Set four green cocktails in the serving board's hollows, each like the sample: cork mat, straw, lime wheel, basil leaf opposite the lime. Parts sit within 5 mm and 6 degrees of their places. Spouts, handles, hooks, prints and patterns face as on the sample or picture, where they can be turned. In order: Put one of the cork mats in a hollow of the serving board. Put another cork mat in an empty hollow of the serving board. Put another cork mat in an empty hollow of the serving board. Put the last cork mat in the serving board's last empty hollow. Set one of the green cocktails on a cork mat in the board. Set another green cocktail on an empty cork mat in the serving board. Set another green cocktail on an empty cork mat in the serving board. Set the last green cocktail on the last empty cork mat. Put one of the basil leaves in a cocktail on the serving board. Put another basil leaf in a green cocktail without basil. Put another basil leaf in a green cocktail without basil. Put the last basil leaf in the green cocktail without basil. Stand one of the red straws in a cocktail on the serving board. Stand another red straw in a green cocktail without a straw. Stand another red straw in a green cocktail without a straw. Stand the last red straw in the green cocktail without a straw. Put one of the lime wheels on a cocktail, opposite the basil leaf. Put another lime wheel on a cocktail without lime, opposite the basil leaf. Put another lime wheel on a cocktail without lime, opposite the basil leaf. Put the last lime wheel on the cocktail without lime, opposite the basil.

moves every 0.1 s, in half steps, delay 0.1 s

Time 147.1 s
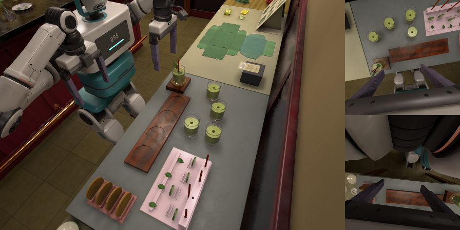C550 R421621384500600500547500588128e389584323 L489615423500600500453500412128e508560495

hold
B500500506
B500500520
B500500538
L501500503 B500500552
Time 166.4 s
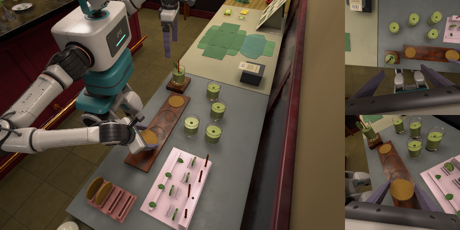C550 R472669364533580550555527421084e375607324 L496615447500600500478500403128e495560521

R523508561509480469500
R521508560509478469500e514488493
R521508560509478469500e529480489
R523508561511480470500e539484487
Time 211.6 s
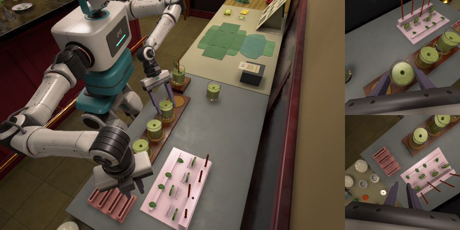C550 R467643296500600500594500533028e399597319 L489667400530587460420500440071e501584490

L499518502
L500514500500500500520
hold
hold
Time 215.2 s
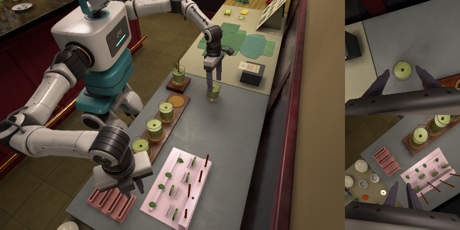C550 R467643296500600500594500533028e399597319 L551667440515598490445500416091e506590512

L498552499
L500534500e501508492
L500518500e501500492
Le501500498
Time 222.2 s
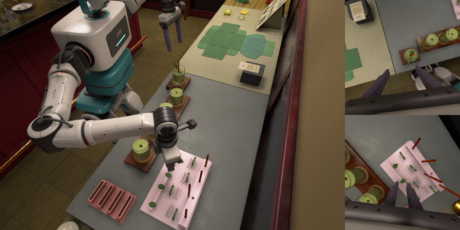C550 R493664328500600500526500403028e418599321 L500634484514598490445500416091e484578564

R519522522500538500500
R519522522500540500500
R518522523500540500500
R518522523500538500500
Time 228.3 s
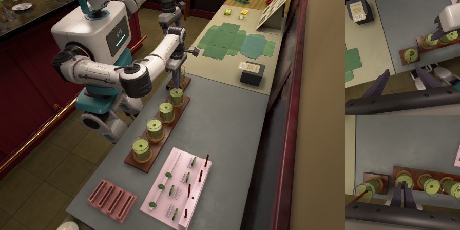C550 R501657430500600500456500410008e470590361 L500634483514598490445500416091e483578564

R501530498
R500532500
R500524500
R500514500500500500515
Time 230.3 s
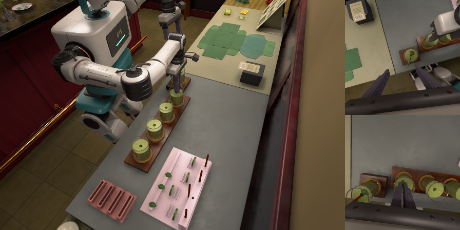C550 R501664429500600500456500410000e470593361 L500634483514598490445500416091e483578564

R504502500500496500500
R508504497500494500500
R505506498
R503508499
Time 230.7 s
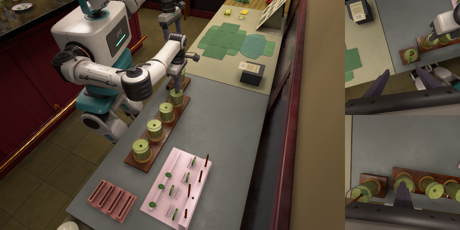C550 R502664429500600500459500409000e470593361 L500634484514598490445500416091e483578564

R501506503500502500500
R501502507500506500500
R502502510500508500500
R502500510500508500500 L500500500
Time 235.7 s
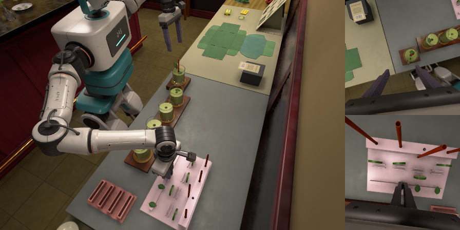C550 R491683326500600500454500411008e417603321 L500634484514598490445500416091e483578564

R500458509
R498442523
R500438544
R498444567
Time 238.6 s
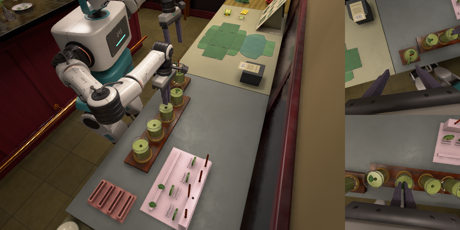C550 R488660404500600500455500411008e452592338 L500634483514598490445500416091e483578564

R500524500
R500514500501500498515
hold
hold
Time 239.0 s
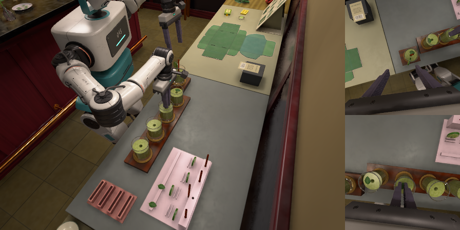C550 R488665404500600500455500411008e452595338 L500634483514598490445500416091e483578564

hold
hold
hold
hold
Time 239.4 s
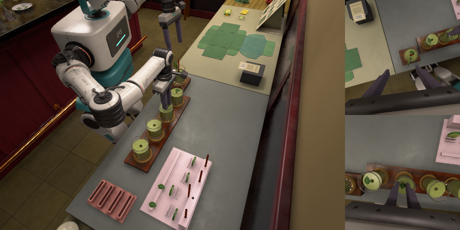C550 R488665404500600500455500411023e452595338 L500634483514598490445500416091e483578564

R500496500
R500490500
hold
hold
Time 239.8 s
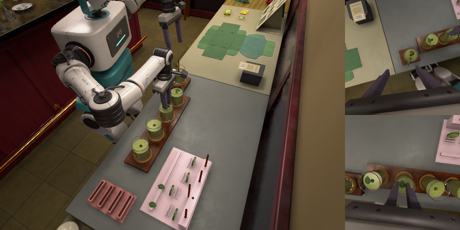C550 R488664404500600500455500411023e452594338 L500634483514598490445500416091e483578564

hold
hold
R500500500500500500477
hold
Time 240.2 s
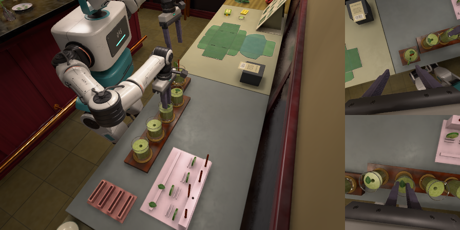C550 R488664404500600500455500411023e452594338 L500634483514598490445500416091e483578564

hold
hold
hold
hold
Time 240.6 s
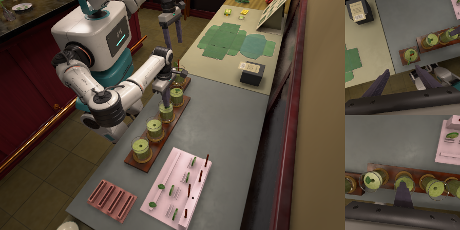C550 R488664403500600500455500411000e452594338 L500634483514598490445500416091e483578564

R503500499500496500500
R504502500500488500500
R506504501500488500500
R504506500
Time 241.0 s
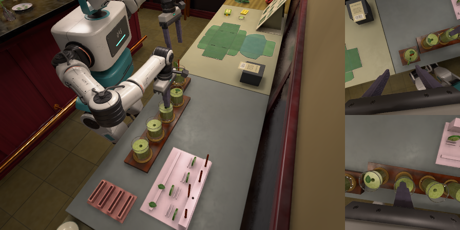C550 R489664403500600500460500409000e452594338 L500634483514598490445500416091e483578564

R501506503500502500500
R500504504500508500500
R501502507500510500500
R503502508500512500500
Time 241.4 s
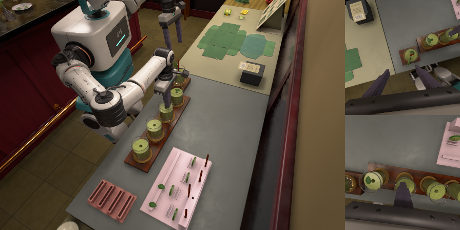C550 R489665404501600500458500409000e453595338 L500634483514598490445500416091e483578564

R502498505500510500500
R501494503
R500482500
R500470500
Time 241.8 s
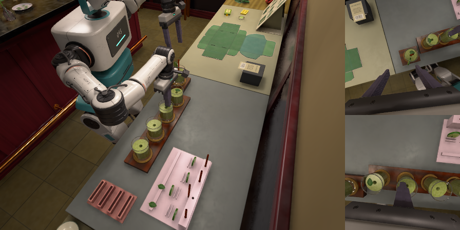C550 R490664405500600500452500412000e454595339 L500634483514598490445500416091e483578564

R501458494
R498446484
R498450462499500502528
R497472437e455490464
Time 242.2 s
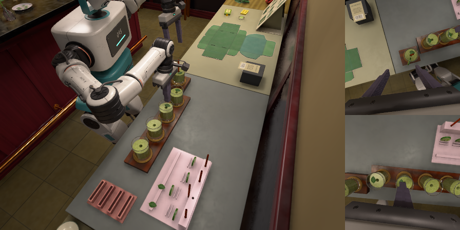C550 R490655403501600500452500412000e452591338 L500634484514598490445500416091e483578564

R496494415502498501500e440502458
R494510401e427512452
R492518396500498500500
R493518394498496499500
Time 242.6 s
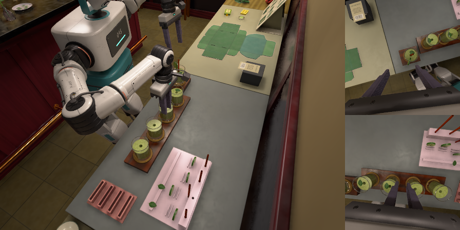C550 R488653383500600501453501412028e439591329 L500634483514598490445500416091e483578564

R495518395
R494522396497498501500
R494526396499498502500
R495530399500498500500
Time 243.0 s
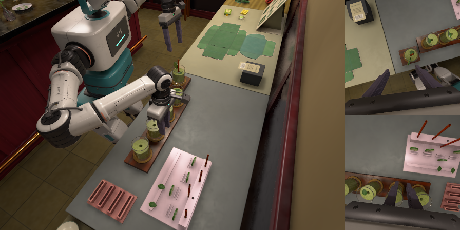C550 R487658360500600500455500410028e424595323 L500634483514598490445500416091e483578564

R494536401498498499500
R495538399498496499500
R495538399
R492538400498498499500
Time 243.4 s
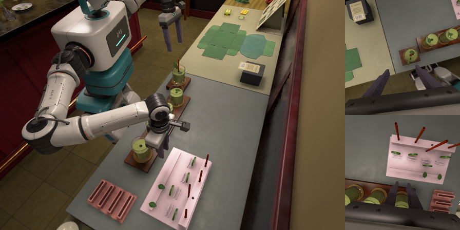C550 R486665338500600501457501410028e414599320 L500634484514598490445500416091e483578564

R494536405498498499500e481504498
R495536414498498499500e490502498
R495532432498498499500e495504498
R494528456e496506498
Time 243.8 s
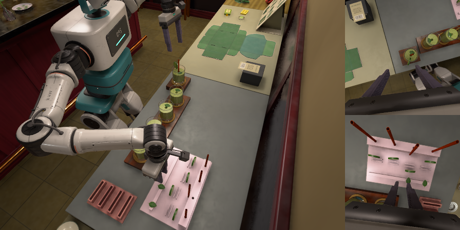C550 R484673318500600501459500409028e410600319 L500634483514598490445500416091e484577564

R496518479e498502499
R497510492
R498506499
hold
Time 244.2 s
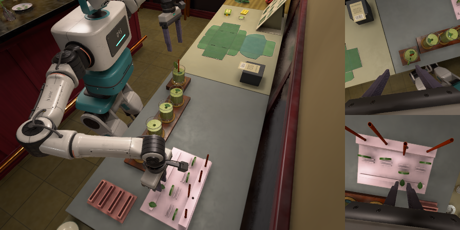C550 R483677314500600500459500409028e409601319 L500634483514598490445500416091e483577564

hold
hold
R502516501500496500500
R504532502500494500500
R502530501
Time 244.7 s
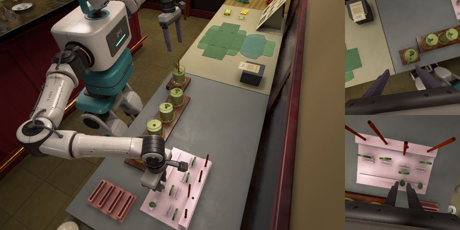C550 R483679314500600500460500408028e409601319 L500634484514598490445500416091e483577564

R501520498
R500510500
hold
R500502500500500500481
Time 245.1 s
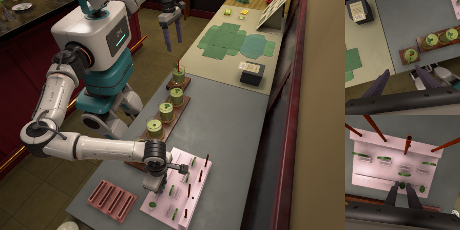C550 R484683314500600500461500408028e410602319 L500634484514598490445500416091e483577564

hold
hold
hold
hold
hold
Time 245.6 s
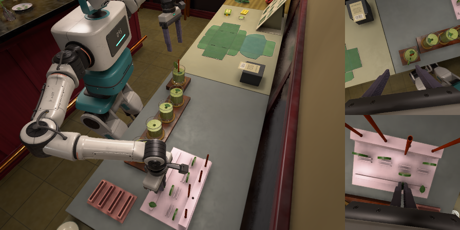C550 R484683314500600500462500408008e410602319 L500634484514598490445500416091e483578564

R499492502
R498476504
R500454520
R495440546500502500500
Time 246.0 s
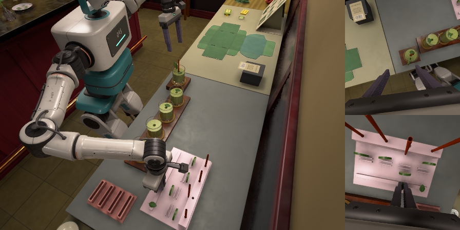C550 R484681315500600500461500408008e410602319 L500634483514598490445500416091e483578564

R491438568
R490442585502504501500
R489446594502506501500
R488448595
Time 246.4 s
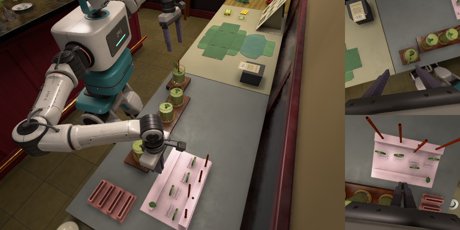C550 R483669326501600500460500408008e407600319 L500634483514598490445500416091e483577564

R489454598500504500500
R490460601502504501500e531484505
R489466603501504503500e535478505
R487472606501504503500
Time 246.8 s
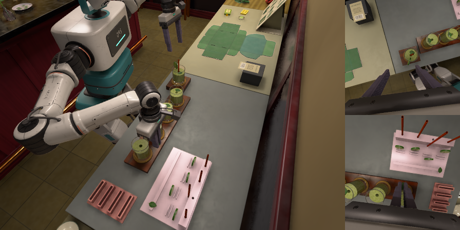C550 R480658350501600499457500410008e411597320 L500634483514598490445500416091e484577564

R487480602502504501500
R489490592502504501500
R490502570
R492518542502502501500
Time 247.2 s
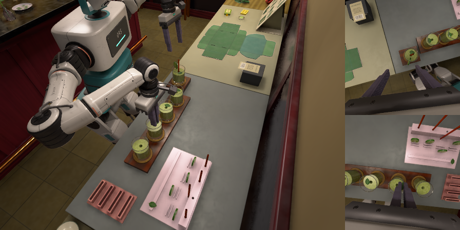C550 R477653371500600499454499411008e421594322 L500634483514598490445500416091e483578564

R495524520
R498518505
R499508502
hold
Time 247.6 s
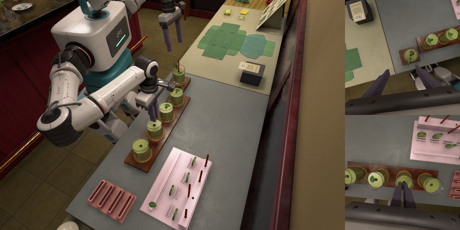C550 R476657377500600500453500412008e425594323 L500634483514598490445500416091e483578564

hold
hold
R500510500
R499522502
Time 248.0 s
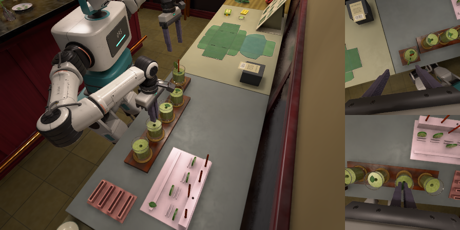C550 R476657377500600500453500412008e425594323 L500634483514598490445500416091e483578564

R497530501
R500532500
R500526500
R500514500501500498515
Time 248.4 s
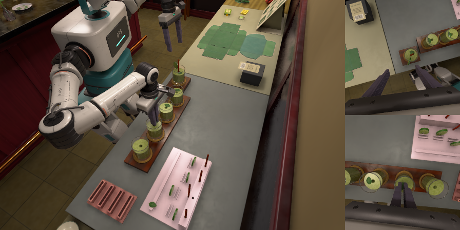C550 R475664377500600500453500412008e425597323 L500634483514598490445500416091e483578564

R500506500
R500502500500500500500
hold
hold
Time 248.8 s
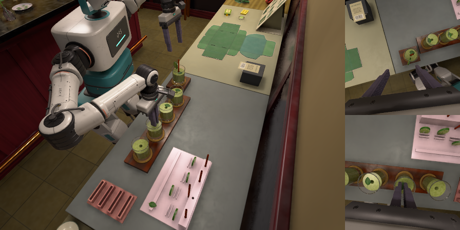C550 R475665378500600500453500412016e424597322 L500634483514598490445500416091e483578564

hold
R500498500
R500494500
R500490500
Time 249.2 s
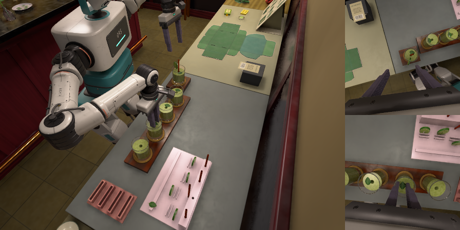C550 R475665378500600500453500412023e424597322 L500634483514598490445500416091e483578564

R500492500
hold
hold
R500500500
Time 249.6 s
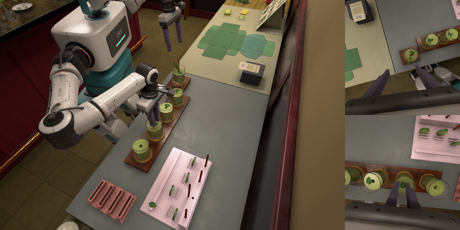C550 R475663378500600500453500412023e424597322 L500634483514598490445500416091e483578564

hold
R500500500500500500477
hold
hold
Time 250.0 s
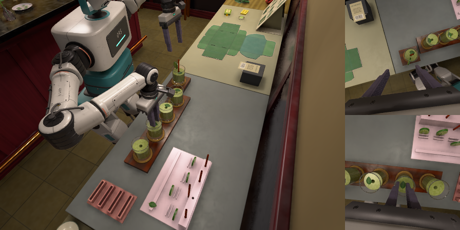C550 R475663378500600500453500412023e424597322 L500634483514598490445500416091e483578564

hold
hold
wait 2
R498502499500502500500
R499504497500504500500
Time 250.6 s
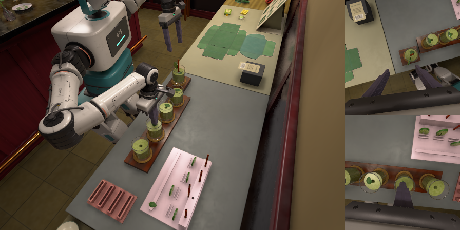C550 R476663378500600500453500412000e424597322 L500634483514598490445500416091e483578564

R499506497
R500508500
R503506503500494500500
R506502507500488500500
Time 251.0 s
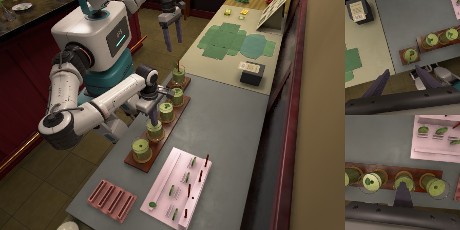C550 R475665377500600500452500413000e424597322 L500634483514598490445500416091e483578564

R507500508500486500500
R507500508500486500500
R505496504500490500500
R502488501
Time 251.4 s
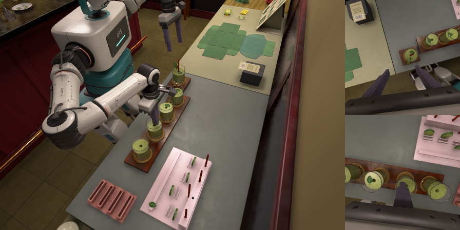C550 R477665379500600500460500408000e426597323 L500634483514598490445500416091e483578564

R502476501
R500464500
R499450488e490480498
R499444473500500500528e478476495
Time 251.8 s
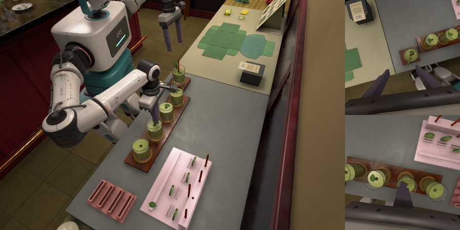C550 R477660379500600500462500408000e427596323 L500634483514598490445500416091e483578564

R500464447
R500488421
R500506403500498500500
R500516397
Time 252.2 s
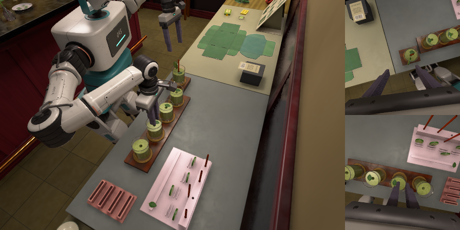C550 R477652368500600500462500408028e419594321 L500634484514598490445500416091e483578564

R499522394499498502500
R500522393
R499526394498498499500
R500532397
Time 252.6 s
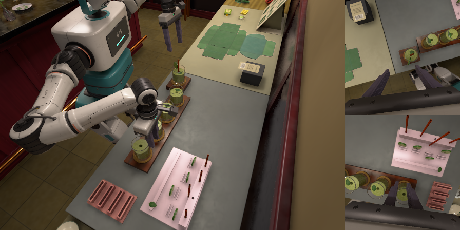C550 R477656345499600501463501407028e407597319 L500634483514598490445500416091e483578564

R500538397498498499500
R499542399498496499500
R501542400
R500542402498498499500
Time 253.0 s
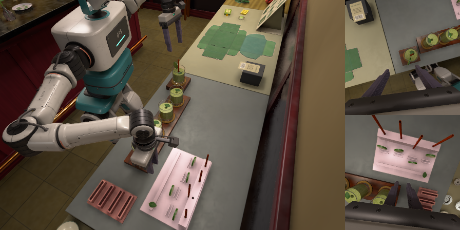C550 R477664322500600501465501406028e402600319 L500634483514598490445500416091e483578564

R500542408
R500540421498498499500e513498499 Le501500498
R499532443
R500524467
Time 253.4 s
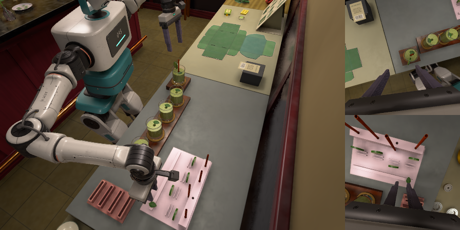C550 R476673302500600501466501406028e403601319 L500634483514598490445500416091e483578564

R499518487
R499510497
hold
hold
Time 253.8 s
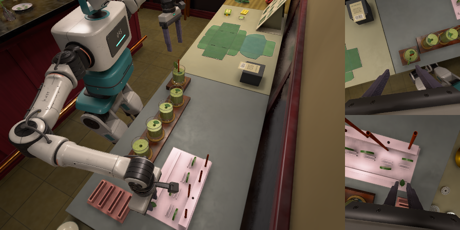C550 R476677298500600500467500406028e404601319 L500634483514598490445500416091e483578564

hold
R502516501
R504532500500498500500
R502532501
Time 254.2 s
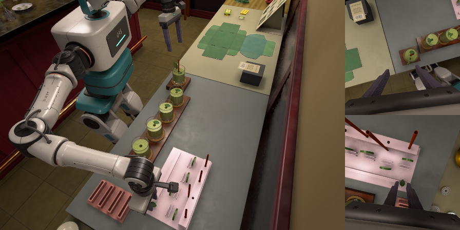C550 R476678298500600500466500406028e404601319 L500634484514598490445500416091e483578564

R500520500
R500510500
hold
hold
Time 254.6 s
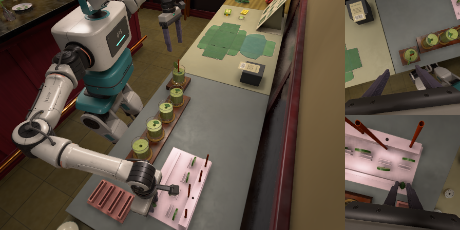C550 R476683298500600500467500406028e405602319 L500634483514598490445500416091e483578564

R500502500500500500481
hold
hold
hold
hold
